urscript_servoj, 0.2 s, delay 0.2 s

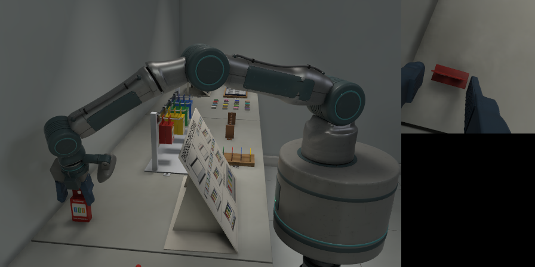R joints -32 69 51 -24 72 -58, 675 298 78, 7 -40 -91, -99 -17 0, 63. Torso joints 220. Base. Camera 127 1090 611, 25 -90 -34, -96 -27 1
servoj([-0.5663, 1.1989, 0.8845, -0.4115, 1.2492, -1.0038])
rq_move(76)
set_torso([0.220])
set_base([0.000, 0.000, 0.0000])

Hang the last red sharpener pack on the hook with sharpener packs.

servoj([-0.5642, 1.2396, 0.8562, -0.4136, 1.2347, -1.0004])
set_base([0.000, 0.000, 0.0001])
